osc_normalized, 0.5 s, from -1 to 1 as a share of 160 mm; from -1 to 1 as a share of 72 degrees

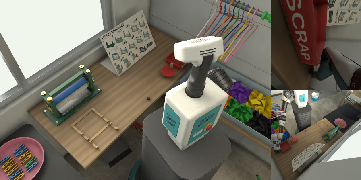R 566 -595 12, 32 -67 -67, 90 43 0, 26, tips 15 18 124, 16 73 125, 6 43 73, -10 40 65, -21 39 59. Base. Camera -351 495 1255, 52 -34 -78, -55 -84 0

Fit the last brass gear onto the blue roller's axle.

[0.009, 0.027, 0.163, 0.012, -0.002, 0.000, 0.81, 0.009, 0.077, -0.025, 0.008, -0.062, -0.022, 0.000, 0.001, -0.029, 0.001, -0.001, -0.027, 0.004, 0.006, -0.024, 0.000, 0.000, 0.000]
